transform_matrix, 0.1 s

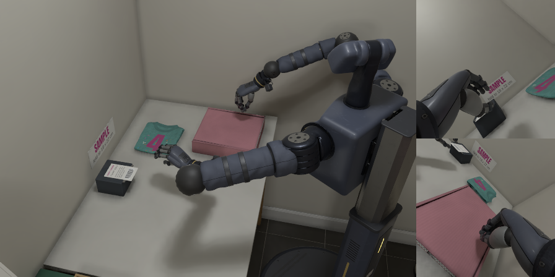R 607 -99 142, 2 2 -100, 69 73 3, 0, tips 15 42 124, 22 51 126, 4 50 125, -12 51 121, -28 53 109. L 593 357 131, 79 28 -55, -54 -11 -83, 27, tips 15 -26 125, 21 -68 125, 4 -68 125, -13 -69 122, -27 -70 109. Base. Camera -474 1068 1264, 58 -51 -63, -66 -75 0
right matrix: -0.728 0.685 0.018 0.607 0.686 0.728 0.020 -0.099 0.001 0.027 -1.000 0.142; gripper: 0.000; thumb: 0.015 0.042 0.124; index: 0.022 0.051 0.126; middle: 0.004 0.050 0.125; ring: -0.012 0.051 0.121; little: -0.028 0.053 0.109
left matrix: 0.294 -0.544 0.785 0.593 -0.953 -0.110 0.281 0.357 -0.067 -0.832 -0.551 0.131; gripper: 0.027; thumb: 0.015 -0.026 0.125; index: 0.021 -0.068 0.125; middle: 0.004 -0.068 0.125; ring: -0.013 -0.069 0.122; little: -0.027 -0.070 0.109
base: 0.000 0.000 0.000

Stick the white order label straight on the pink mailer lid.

right matrix: -0.751 0.660 0.012 0.625 0.660 0.751 0.014 -0.098 0.001 0.018 -1.000 0.142; thumb: 0.016 0.046 0.123; index: 0.021 0.048 0.125
left matrix: 0.411 -0.480 0.775 0.588 -0.910 -0.175 0.375 0.380 -0.044 -0.860 -0.509 0.117; middle: 0.004 -0.067 0.126; little: -0.027 -0.071 0.109
